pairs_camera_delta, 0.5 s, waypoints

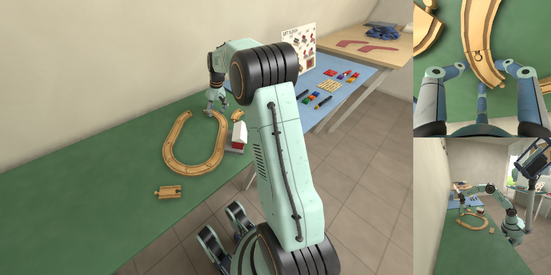R 43 -140 764, 0 65 76, -99 -9 7, 51, tips 0 -33 146, 30 17 147, -28 16 147. Base. Camera 504, 0 -65 -76

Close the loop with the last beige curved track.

position x=+4 y=-15 z=-19 rotation rx=+3.4 ry=+0.1 rz=+1.2 grip=+15 thumb thumb_x=+0 thumb_y=-7 thumb_z=+0 index index_x=+6 index_y=+3 index_z=+0 middle middle_x=-7 middle_y=+5 middle_z=+0 | base forward=+0 left=+0 turn_left=+0.0
